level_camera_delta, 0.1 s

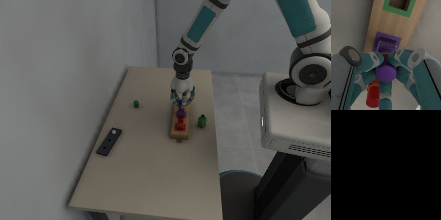R 65 657 750, 1 100 0, 71 0 -70, 21, tips 0 -19 146, 17 -6 147, 11 15 147, -11 15 147, -18 -6 146. Base. Camera 771, -1 68 73, 100 2 0

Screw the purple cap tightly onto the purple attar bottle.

R500508500500500500485t500511494i482505490m489486490r512487490l512504494
